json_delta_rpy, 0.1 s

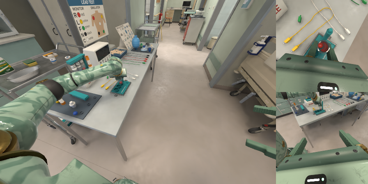R 416 -215 257, 36 82 -44, 93 -32 17, 110. L 657 383 91, 55 31 -77, 48 -88 -1, 31. Base. Camera 187 32 492, 66 28 -70, 39 -92 0

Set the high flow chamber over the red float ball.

{"left": {"position": {"x": -1.7, "y": -0.6, "z": -0.2}, "grip": 0.00}}
